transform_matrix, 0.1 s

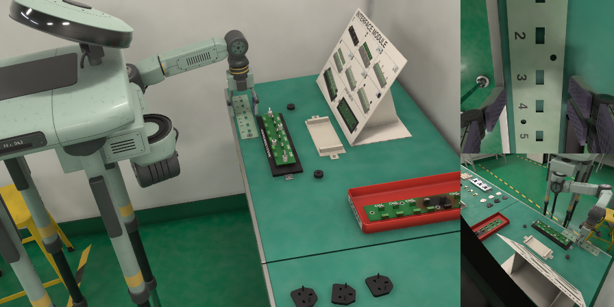R 556 373 27, 0 0 -100, 99 -14 0, 66. Base. Camera 253 -1074 939, 13 79 -59, 96 -24 -11
matrix: 0.136 0.991 0.003 0.556 0.991 -0.136 -0.002 0.373 -0.002 0.003 -1.000 0.027; gripper: 0.066
base: 0.000 0.000 0.000

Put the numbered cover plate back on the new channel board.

matrix: 0.135 0.991 0.003 0.556 0.991 -0.135 -0.003 0.373 -0.002 0.004 -1.000 0.019
